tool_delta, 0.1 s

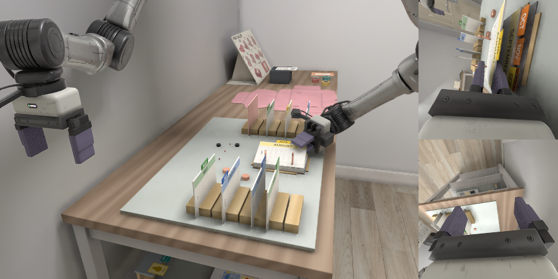R -269 219 492, 0 100 0, -94 0 34, 94. L 235 398 830, -81 24 -53, 11 96 27, 17. Base. Camera 1224, -2 40 92, 100 6 0

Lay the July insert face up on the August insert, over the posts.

L500501497500500500502 B500500500
